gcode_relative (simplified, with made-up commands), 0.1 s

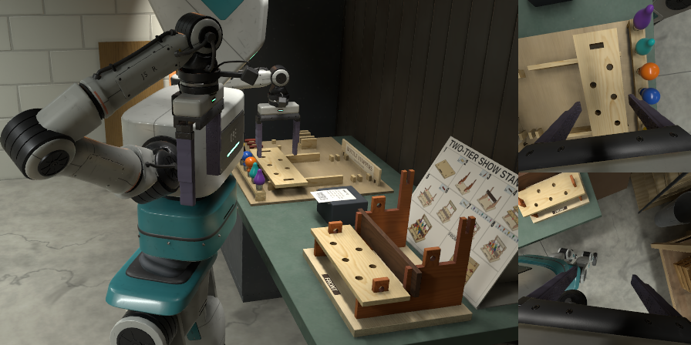R 180 -320 371, 0 0 -100, 0 -100 0, 128. L 129 617 95, 1 0 -100, -88 -47 0, 112. Base. Camera 498 -1252 786, -21 90 -37, 97 23 2

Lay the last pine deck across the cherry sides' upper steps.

T2 G91 G1 X-0.4 Y0.1 Z-10.2 A0.0 B0.0 C0.0 S120.0
